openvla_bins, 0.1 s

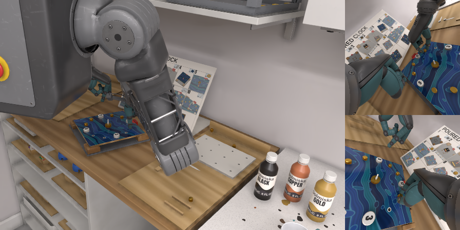R -167 35 1189, -6 89 45, -6 -45 89, 3, tips 16 34 125, 16 58 126, 6 45 63, -10 43 56. L -297 -68 1255, -6 89 45, -98 3 -20, 0, tips 21 -44 80, 17 -48 125, 7 -44 74, -10 -40 66. Base. Camera 1522, 6 -89 -45

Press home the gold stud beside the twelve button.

128 128 128 128 128 128 15 128 126 128 128 130 128 128 128 128 128 128 128 133 129 124 128 129 125 0 128 128 128 128 128 128 128 128 128 128 128 128 128 128 128
